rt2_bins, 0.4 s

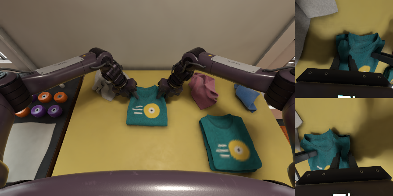R 543 -73 800, 0 38 -93, -1 -93 -38, 25. L 542 71 800, 0 -38 -93, 0 -92 38, 25. Base. Head 0 56. Camera 126 -1 1418, 56 0 -83, 0 -100 0

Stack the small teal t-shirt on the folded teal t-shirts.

0 128 129 128 145 127 128 204 128 127 128 110 128 128 205 128 128 128 128 128
